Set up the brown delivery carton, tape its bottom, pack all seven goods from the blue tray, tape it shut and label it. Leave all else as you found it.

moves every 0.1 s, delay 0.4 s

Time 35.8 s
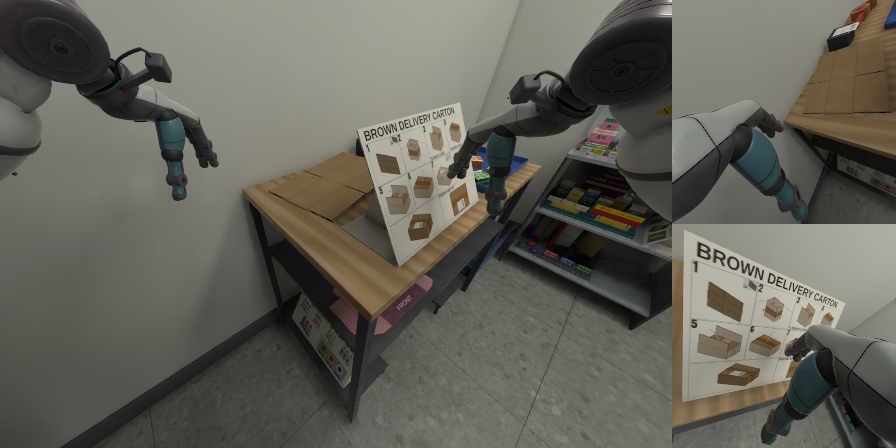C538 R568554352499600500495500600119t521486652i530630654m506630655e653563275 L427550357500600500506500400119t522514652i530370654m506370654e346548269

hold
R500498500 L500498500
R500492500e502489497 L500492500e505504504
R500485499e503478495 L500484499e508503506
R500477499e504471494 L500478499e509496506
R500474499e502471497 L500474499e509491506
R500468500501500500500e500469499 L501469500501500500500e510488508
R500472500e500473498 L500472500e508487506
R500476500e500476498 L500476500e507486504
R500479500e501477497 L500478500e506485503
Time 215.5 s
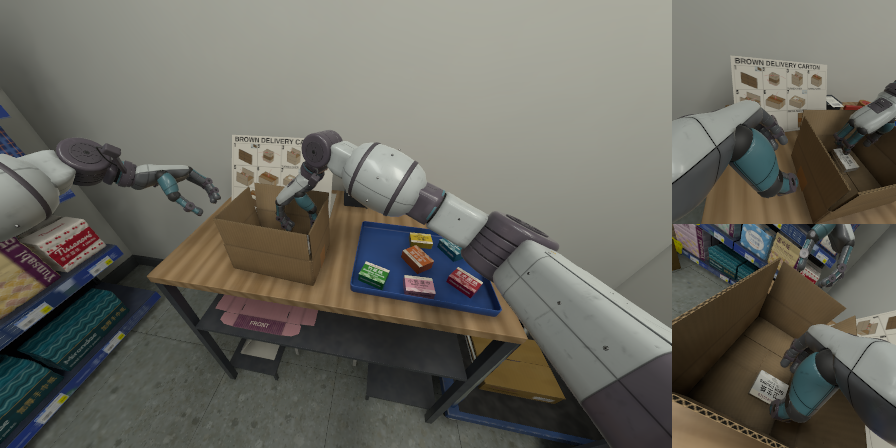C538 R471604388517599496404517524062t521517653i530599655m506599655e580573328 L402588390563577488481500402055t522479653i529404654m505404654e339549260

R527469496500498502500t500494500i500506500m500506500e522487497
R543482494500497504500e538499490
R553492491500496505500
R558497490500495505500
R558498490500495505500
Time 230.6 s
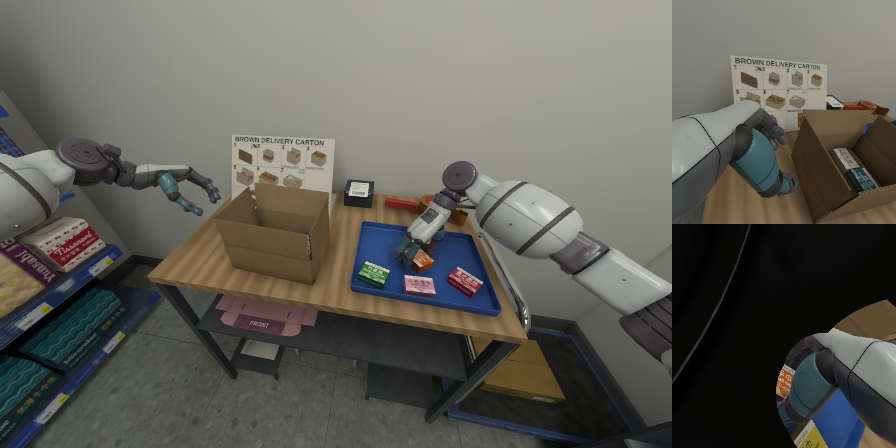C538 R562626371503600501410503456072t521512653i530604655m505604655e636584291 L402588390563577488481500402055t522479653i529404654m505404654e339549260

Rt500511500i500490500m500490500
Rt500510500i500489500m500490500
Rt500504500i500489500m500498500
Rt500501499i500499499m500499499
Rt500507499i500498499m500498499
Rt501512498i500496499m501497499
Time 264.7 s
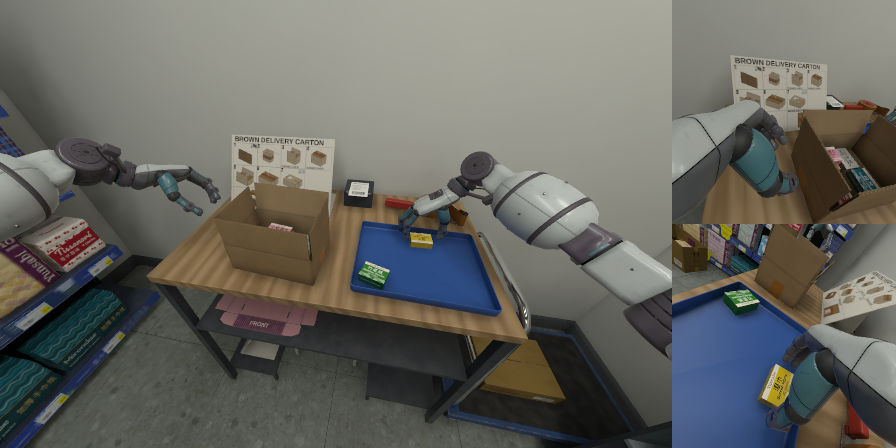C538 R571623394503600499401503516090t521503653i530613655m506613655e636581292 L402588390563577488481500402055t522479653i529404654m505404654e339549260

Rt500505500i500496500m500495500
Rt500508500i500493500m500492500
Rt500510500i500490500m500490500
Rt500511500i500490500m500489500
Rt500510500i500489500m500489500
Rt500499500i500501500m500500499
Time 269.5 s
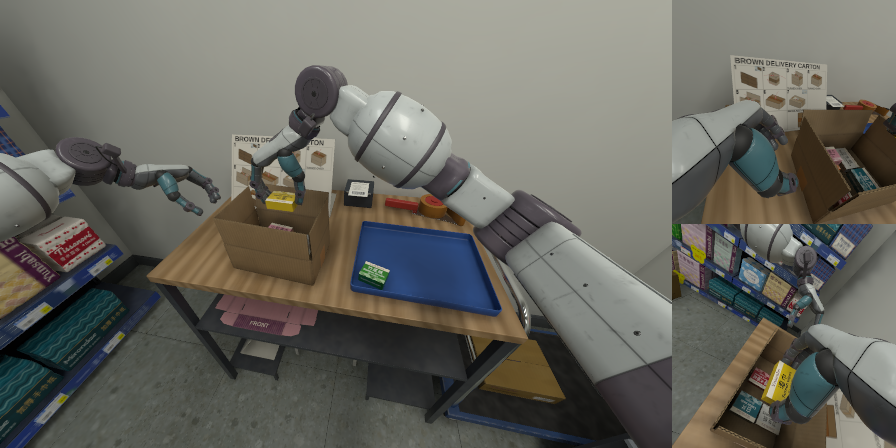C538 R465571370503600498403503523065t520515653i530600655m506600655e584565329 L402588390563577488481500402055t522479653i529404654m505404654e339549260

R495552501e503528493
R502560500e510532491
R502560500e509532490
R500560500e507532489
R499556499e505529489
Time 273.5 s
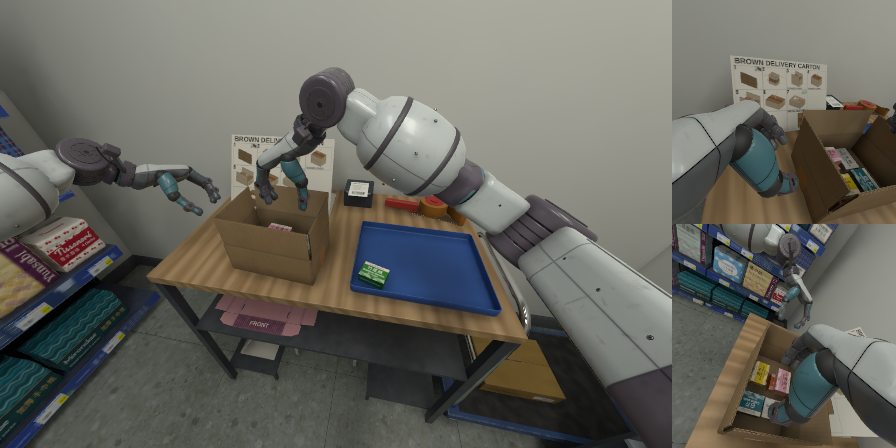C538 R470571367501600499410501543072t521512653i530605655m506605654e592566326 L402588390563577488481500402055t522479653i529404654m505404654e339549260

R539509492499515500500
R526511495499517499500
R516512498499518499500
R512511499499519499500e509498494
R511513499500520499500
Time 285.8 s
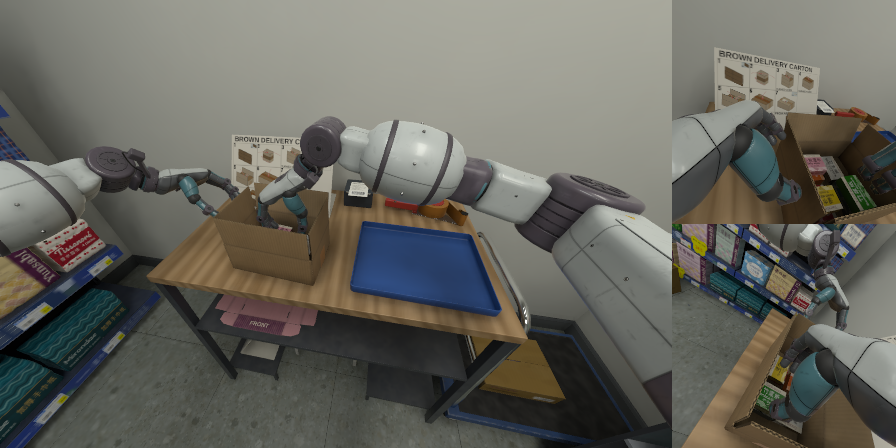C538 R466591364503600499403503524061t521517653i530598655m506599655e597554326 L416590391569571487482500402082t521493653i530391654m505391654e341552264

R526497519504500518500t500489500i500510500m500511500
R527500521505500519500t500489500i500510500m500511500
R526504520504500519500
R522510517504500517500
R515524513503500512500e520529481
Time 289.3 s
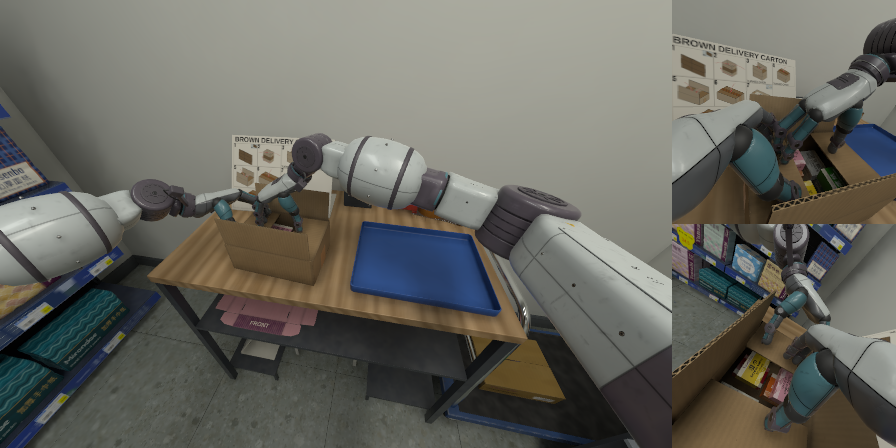C538 R456603384500600500403500524102t522499654i530621655m506622655e583561330 L438603385571570490475511404083t522493653i530391654m506390655e343560265

Rt500495499i500503499m499502499 L453484503500500501500t500489500i500499500m500511500e493491489
Rt500492499i500506500m499507500 L463485487501496503500t500490500m500511500e485486472
R502503501t500487497i500509499m499511500 L471487469503491505500t500491500m500511500e478481454
R503503500t500486496i499508498m499514499 L477489454503489506500t500491500m500511500e475477440
R503503500500501500500t500489496m500512498 L480489448504488507500t500491500m500505500
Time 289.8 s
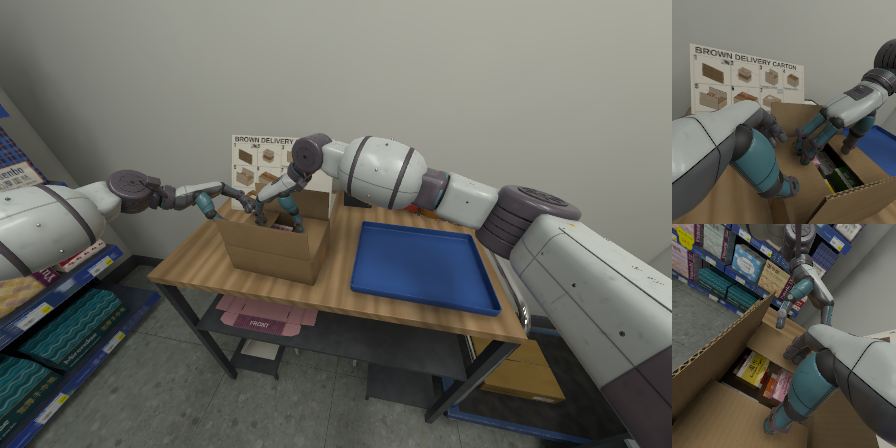C538 R456603384500600500403500524105t521495653i530621655m506621654e583561330 L423598388570570489474511404063t521483653i530399655m506400655e342559263

R502504502i500502499m500509498 L483491447503488507500t500498500m500505500
R502505503t501498499m500504499 L487493449503488507500t500498500
R502505504t501496497i500506497m500505497 L498495453503491506500t500500499i500502500m500501499
R503506504t500494495i500511494m500507495 L512499457504494506500t501490498i499508500m500503499
R503506505t499489491i500516489m500510492 L529501463504496506500t500499500i500503500m500501500
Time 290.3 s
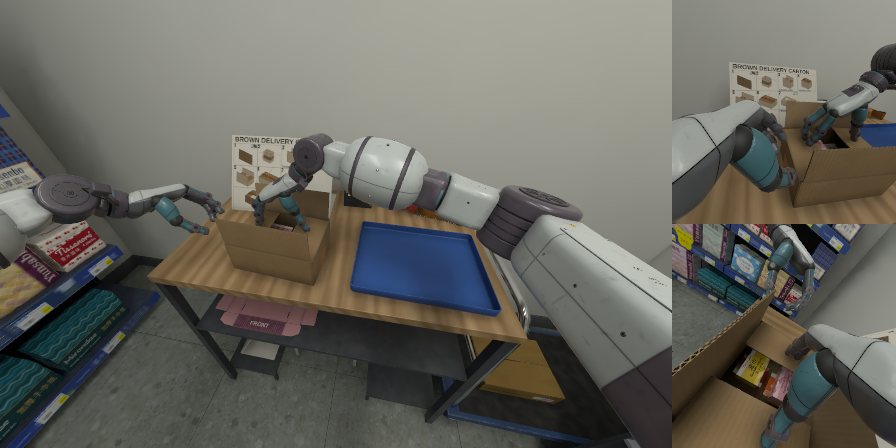C538 R457603385500600500403500525119t521478649i530630653m505636653e584562330 L409592370564577505490515402043t521469653i530396654m506415655e332550240

R503506505t506488490i500519485m500506494 L541502470504498506500t500500501i500504501
R502506505t497489491i500518482m500504495 L548500479506501501500i500506500
R502506504t498493493i500514486 L550499487507504497500i500509500
R502506505t499498498i500503499 L551498492508506494500i500510500
R502506505t500506505i500499503 L553497495509507493500i500510500
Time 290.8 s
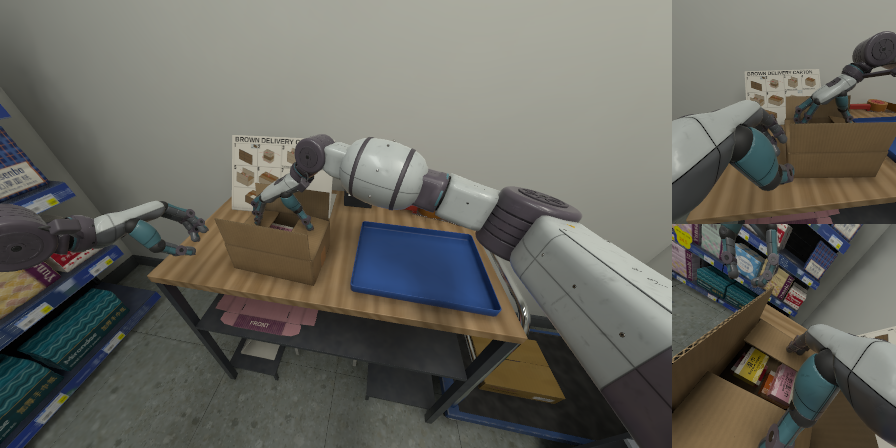C538 R457604386500600500403500525119t522470643i530638650m505646647e584562330 L412591350554582518501520402034t522464652i530401654m506419654e328543215

R502507505t500508507i500496505 L553497495509506493500t500495499i500502500m500502500
R502507505i500496504 L553497496508506493500t501485496i500506498m500504498e504513530
Ri500499501e499498501 L547497501507505494500t500501500i500503500m500499500
Rt498508504i500497501m499495502 L538497508505504495500i500504500
Rt498513507i500493503m499493503 L524498517i500501501
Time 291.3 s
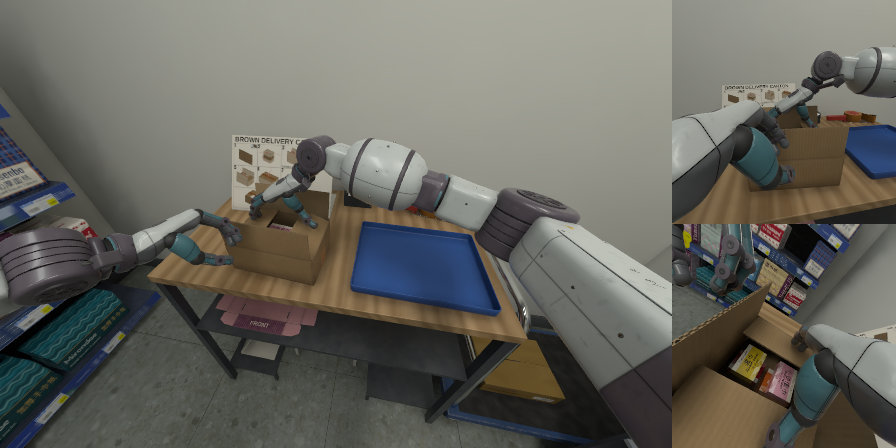C538 R458605388500600500403500525119t523460635i530654636m507651641e583563330 L440589343560576525496535406030t522466653i530414655m506418654e328546221

Rt499514508i500492504m499492503 L513499524499501499500
L509501527497500500500
L510505528494500501500
R500507500499501500500t503510505 L512509528490500501500m499493502
Rt504508504m500496501 L514512528487500501500m499492503
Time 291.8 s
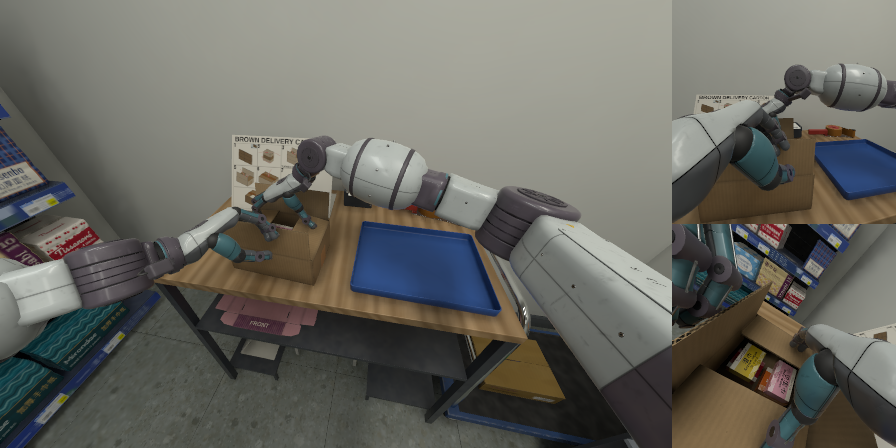C538 R458605389500600500403500525119t521465639i530647640m506651641e583562330 L459587346567569527493543410026t521465653i530418655m506421654e331553236

Rm500497501 L516517525484501502500m499490503
Rt505504502i500501500m501499501 L515520522482501502500m499488504
Rt506502501i500502499m501500500 L510515516486501502500m499488504
Rt506501500i500503499m501501500 Lm498490502
Rt506500500
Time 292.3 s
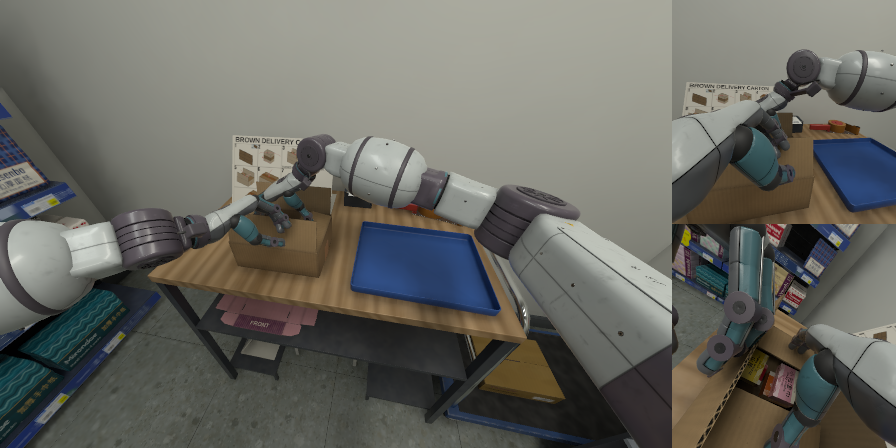C537 R459605390501600500403501525119t516471642i530643642m505646642e583561331 L465589358566573518493530405025t521466653i530418655m506424652e336553252

Rt507499500i500502500 L501510504m498493501
R499508501t506498500
R500496503t506498499i500501499m501501500 Lm498494501
R501474506t506498499
R502454509t504497498i500501499
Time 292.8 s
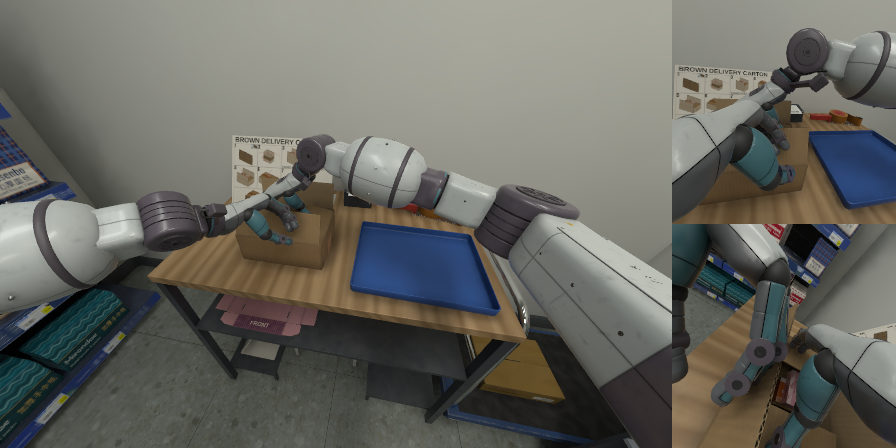C537 R459605390501600500403501525119t515471642i530646641m505648642e582561331 L468592361565576510493519402028t521466653i530418655m506417655e339551262

R503442509i500501500e498470504 Lm499500500
R504450507499502501500t500503503i500499502m500497503e498473503 Lm501503499
R507462510498506502500t499506504i500495504m500494505e502480501 Lm501505499
R509479512496511504500t499510506i500492506m500491507 Lm501505499
R510489512495516505500t500508505i500490507m500489507 Lm501503499
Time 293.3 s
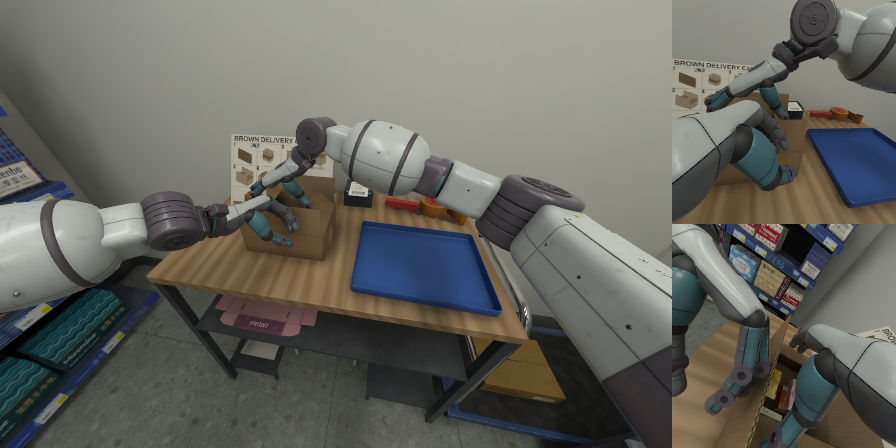C538 R459593391500600500403500526119t522471642i530648641m506649642e582557330 L468594361565576507492516402031t521466653i530418655m504412656e340550261

R510494511495518506500i500489507m500489507
R510495510495518506500i500489507m500489505 L500500500
R510496510495518506500t500503501i500489505m500489502
R510497510495518506500t500506503i500489503m500489501
R511498511495518506500t500508503i500490501m500490500e514498496
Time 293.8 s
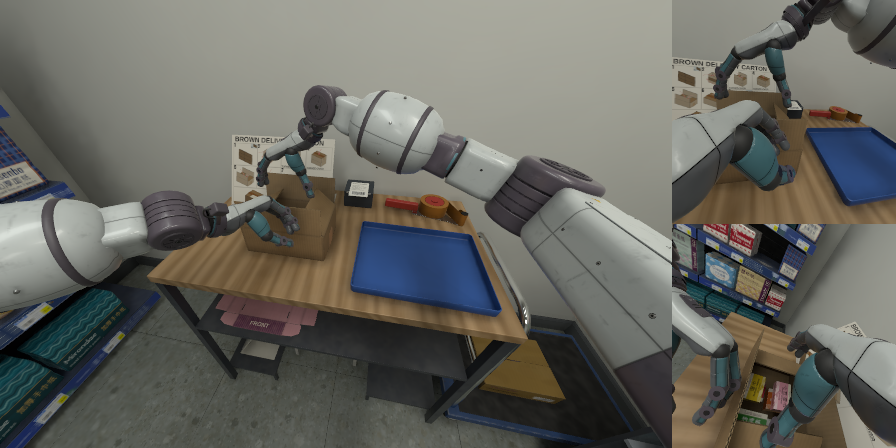C538 R462578396494600494409497542119t521480649i530639648m506637651e584549331 L468594361565576506492516402028t521466653i530418655m506417654e340550261

R511498511495518506500t500510503i500492501m500490501
R511497511495518506500t500510501i500492500m500489500
R512498510494519505500t500509501i500491500m500489500
R511498510494518505500t500508500i500490500m500495500
R510499510495518506500t500509500i500496500m500495500
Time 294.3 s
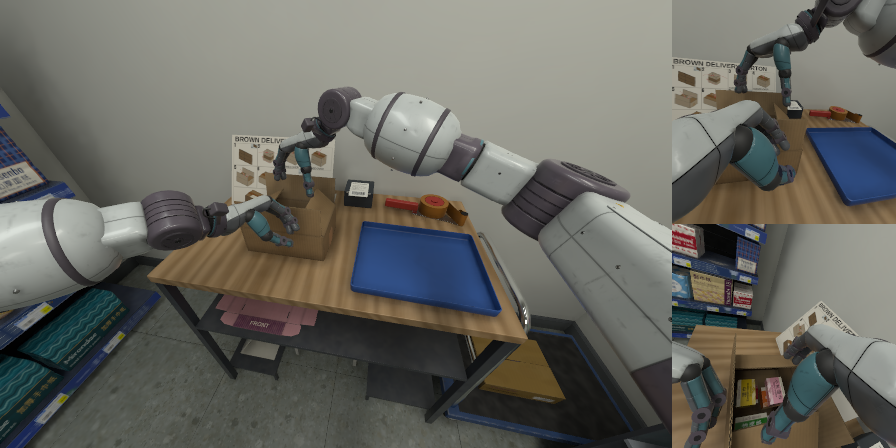C538 R467577400482598489425494566115t521486652i530622655m506621654e591550329 L468594361565576507492516402028t521466653i530418655m506418654e340550262

R511500511495518506500t500510500i500495500m500496500
R512500512495519506500t499500500i500499500m500499500
R512500512495518505500t500506501i500493500m500497500e508498497
R513501513495518505500t500501500i500499500m500499500e508498497
R514501515495518506500t500503500i500499500e507500497
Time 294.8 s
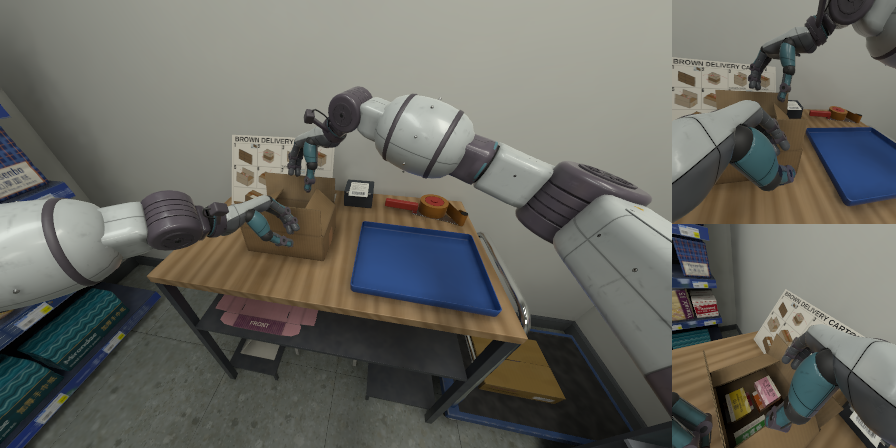C538 R472575406467594488454495589084t521504653i530609655m506607654e597550327 L468594361565576507492516402028t521466653i530418655m506418654e340550262

R514503515495518506500t500501499
R513503515495518506500t500503500
R513504515495518505500i500497500m500499500
R513504515495519505500t501511500i500492500m500496500
R512505513495519505500t500500499i500500499m499500500
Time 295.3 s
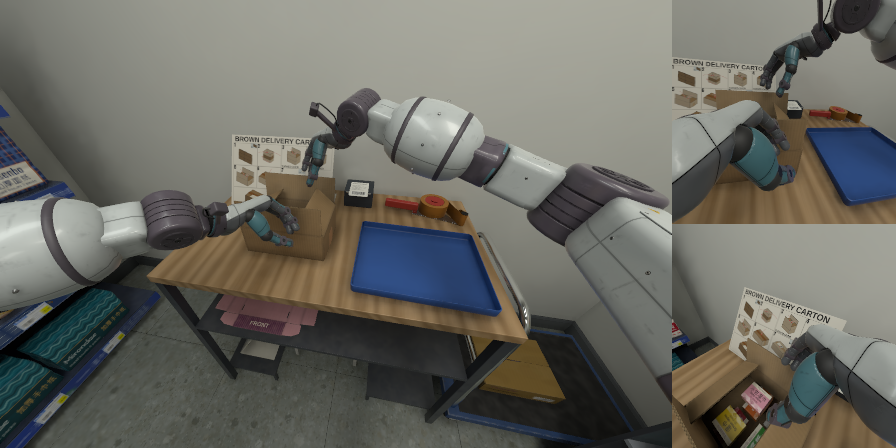C538 R478575413454588492485501599076t521508654i530605655m506605654e601550325 L468594361565576507492516402028t521466653i530418655m506418654e340550262

R511511511495517505500t500498500i500504500m500502500
R510519511496513504500i500505500e501507499
R507532508498508502500m500501500e501512498
R504545504e501519497
R501543501500501500500e502519496
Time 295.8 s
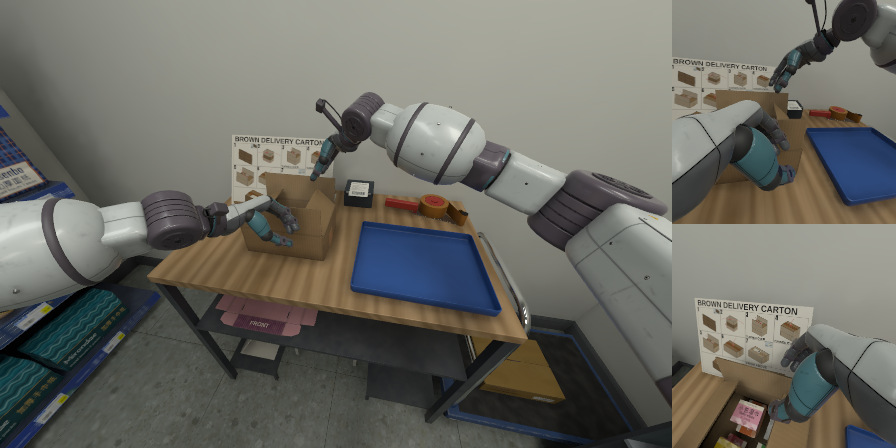C538 R484577421444583500516511598068t522514653i530602654m506603654e602553324 L468594361565576506492516402028t521466653i530418655m506418654e340550262

R500525500e501512498
hold
hold
Rt500501499
hold
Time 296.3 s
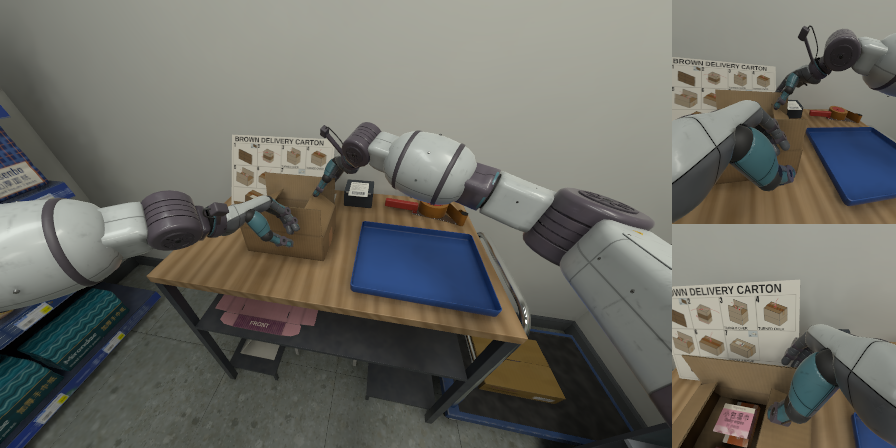C538 R486594424442581503525515596074t522510654i530605655m506605654e602560323 L468594361565576506492515402028t521466653i530418655m506418654e340550262

R500494500t500497499i500504500m500504500 L499499497501499500500
R500479500t499492500i500507500m500507500 L496496490505499499500
R500463500t500489500i500510500m500510500 L493493482509498499500e491505477
R499456499t500489500i500510500m500510500 L491492479511497499500e490507473
R497460498500498499500t500501500i500499500m500499500 L493491478511497499500e490507473
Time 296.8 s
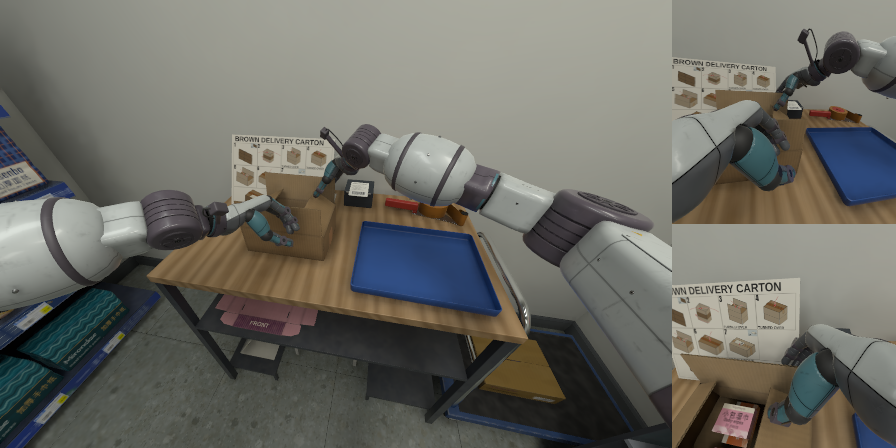C538 R486594424442581503525514596074t522511653i530605655m506605654e602560323 L468594361565576507492516402028t521466653i530418655m506418654e340550262

R494475497501495498500t500501500i500499500m500499500 L493493479510498499500
R492485497503490497500t500498500i500502500m500502500 L493493481510498499500
R492492497504486496500t500492500i500508500m500508500 L493494481510498499500
R493494497505483495500t500491501i500510500m500510500 L494494483509498499500
R493496496506481495500t500491500m500511500 L496496489
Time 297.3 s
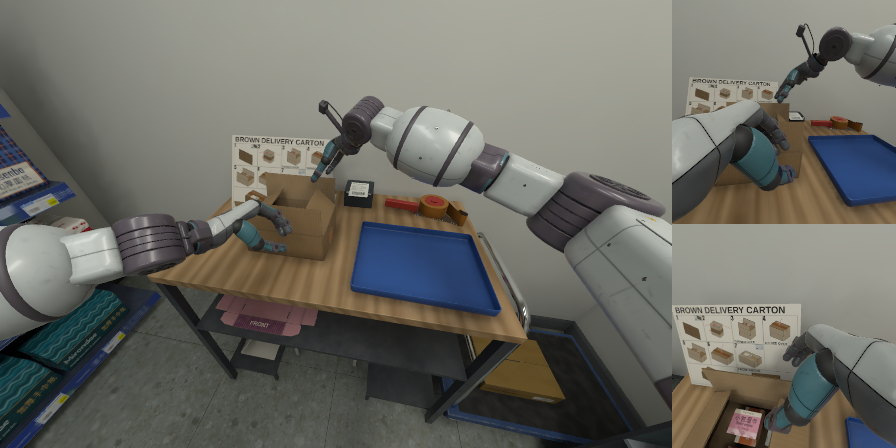C538 R486577423442581503524514596092t521501653i530614655m506614655e602553325 L465590353565573521496531405028t521466653i530418655m506418654e336553252

R492498496506481495500t500490498i500509498m500511499e498496501 L499499496502500500500
R492500497505482495500t500488496i500510496m500511497
R491500496505482495500t500489495i500512494m500510495
R490501495505482495500t500488493i500513492m500510493 L500500501
R490500494505482495500t502489493i500512492m500511493
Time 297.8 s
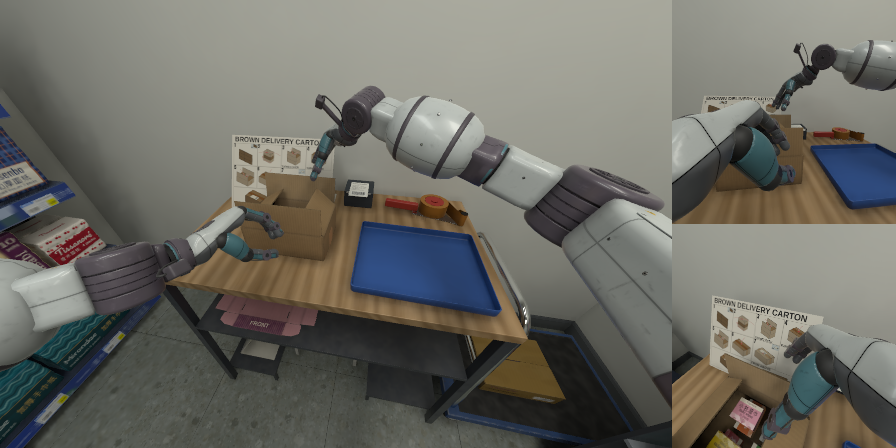C538 R482573421449586495498504600117t521489653i530626655m505627655e600551326 L462587346565569533499544410028t521466653i530418655m506418654e332556240

R490500494505481495500t500490493i500510492m500510492
R490501494505481495500
R490501495505482495500
R490502495506482495500e490496504
R490502495506482495500e489497504
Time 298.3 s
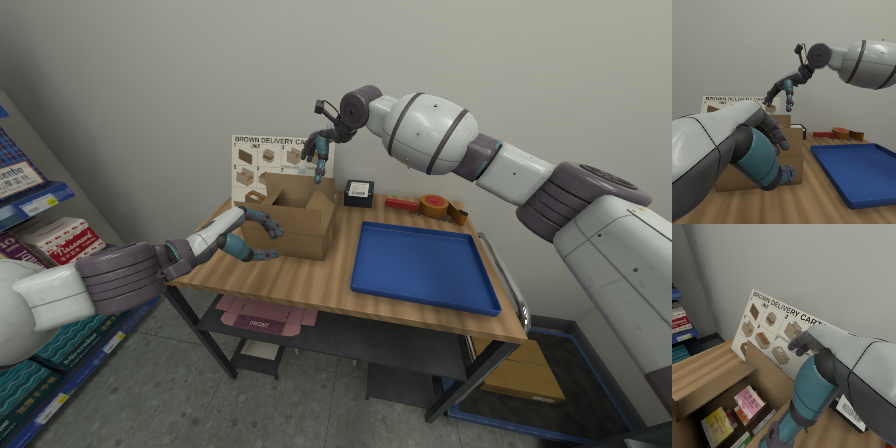C538 R478574418461591489466497594119t522471644i530645644m505645646e597550327 L462587346564569533499544410028t521466653i530418655m506418654e332556240

R492502495505482495500
R492502495505482495500
R490504495505482494500
R489508494505482494500
R487511493505482494500
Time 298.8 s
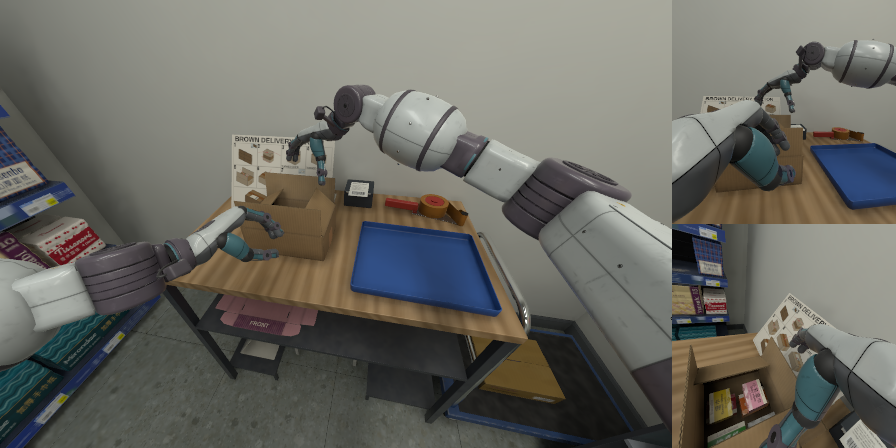C538 R474575415474596488438493578119t521467641i530649640m505649641e591549329 L462587346564569533499544410028t521466653i530418655m506418654e332556240

R488515493505482495500
R488517494506481495500
R489520494506482495500
R488520494505482494500e482502503
R489520494505482494500
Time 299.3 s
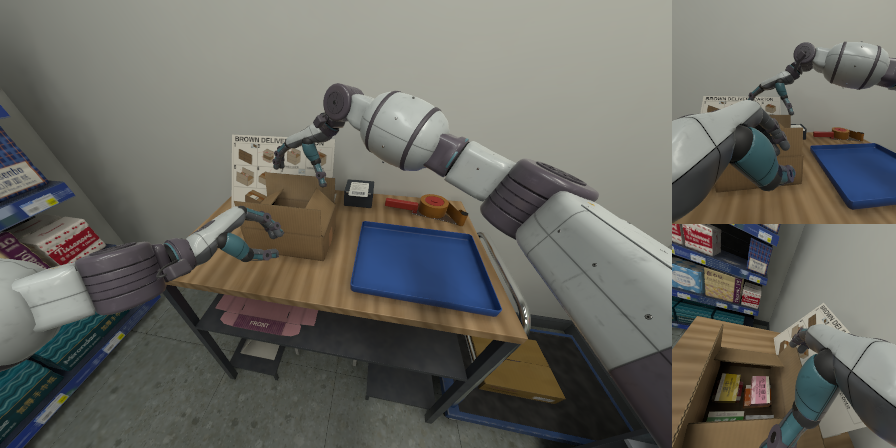C538 R469578413486598490418494556119t521467641i530649640m505649641e583551331 L462587346564569533499544410028t521466653i530418655m506418654e332556240

R490516495504484495500
R494510497503491497500
hold
R501500500
hold
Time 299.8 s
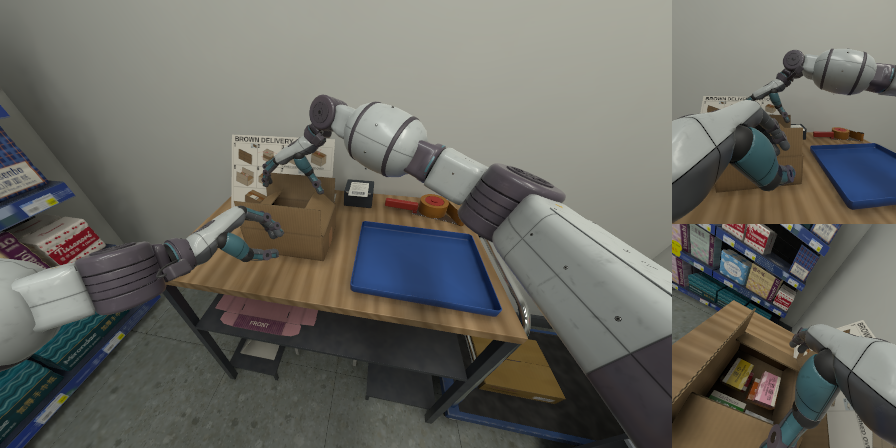C538 R464588410498600498403499523119t521467641i530649640m505649641e574553333 L462587346564569533499544410028t521466653i530418655m506418654e332556240

hold
hold
L499500500
L499500500
hold
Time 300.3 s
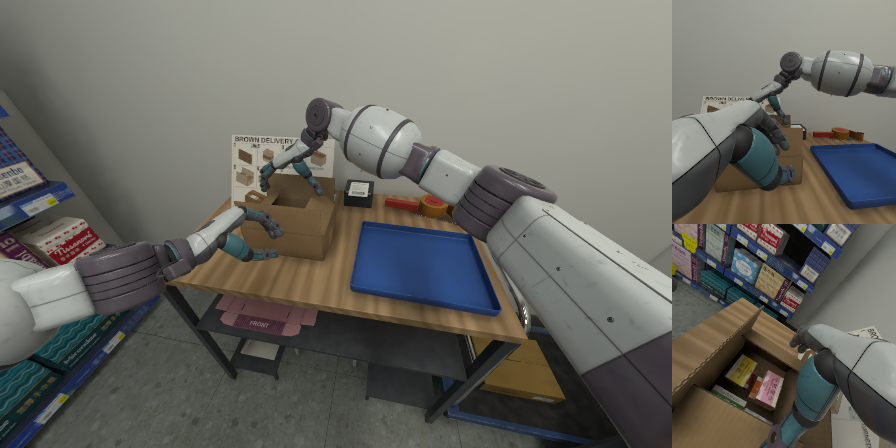C538 R463590409500600500402500519119t521467641i530649640m505649641e571554333 L462587346564569533499544410028t521466653i530418655m506418654e332556240

hold
R500508500
R500516500
R500522500
R500520501 L500500501
R500520500
